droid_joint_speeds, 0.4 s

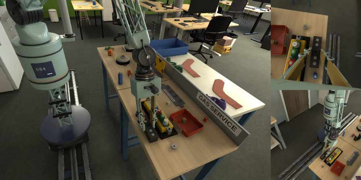R joints -37 54 99 -50 16 -95, 787 481 43, 34 -1 -94, -2 -100 0, 40. Torso joints 290. Camera 1197 209 646, -71 33 -62, 38 92 5

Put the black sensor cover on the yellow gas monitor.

[-0.03, -0.15, -0.01, 0.34, 0.12, -0.33, 0.81, 0.000]
